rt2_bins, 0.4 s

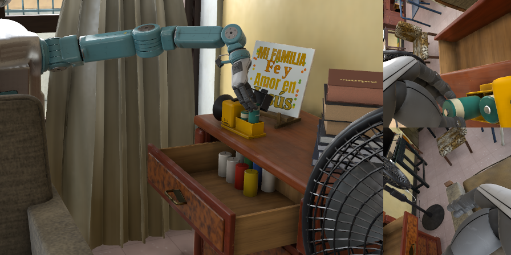R 420 -32 464, 21 91 -35, 83 -36 -42, 96, tips 15 -12 123, 21 106 124, 4 106 125. L 580 705 273, 30 43 -85, -68 72 12, 26, tips 15 -25 124, 21 -66 125, 4 -66 125. Camera 1929 -276 721, -83 47 -30, 49 87 2

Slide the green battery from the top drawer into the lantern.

0 128 128 128 128 128 128 0 128 128 128 128 128 128 128 128 128 128 128 121 128 128 128 227 128 128 128 128 128 128 128 128 128
